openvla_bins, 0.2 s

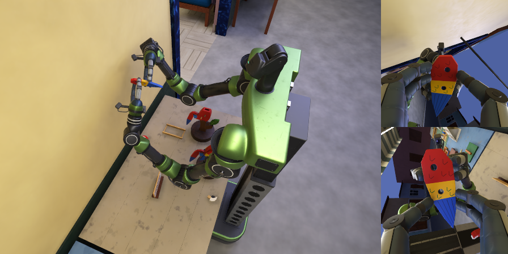R -192 -208 1031, -1 97 -26, -30 24 92, 36, tips 0 -27 145, 12 26 146, -12 26 147. L -236 -192 1007, 1 -96 27, 37 -25 -89, 41, tips 0 29 145, 12 -29 146, -12 -29 147. Base. Camera 1366, 2 -58 -82

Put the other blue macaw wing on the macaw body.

128 128 128 128 128 128 83 128 120 129 128 136 129 128 136 129 128 128 128 128 128 128 53 128 128 128 128 128 128 128 128 128 128 128 128
